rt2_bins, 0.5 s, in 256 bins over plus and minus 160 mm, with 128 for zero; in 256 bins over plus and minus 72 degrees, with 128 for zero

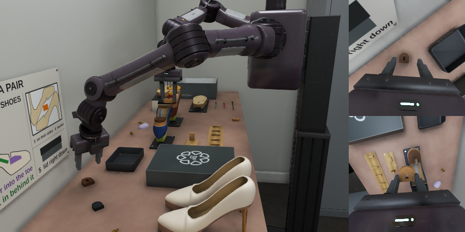R 462 53 216, 0 0 -100, 100 6 0, 40. L 603 456 78, 32 -20 -93, -52 -85 0, 58. Base. Camera 31 1198 507, 32 -90 -29, -94 -33 -2

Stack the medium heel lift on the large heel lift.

0 148 151 122 128 128 137 181 128 131 121 128 128 128 122 128 128 128
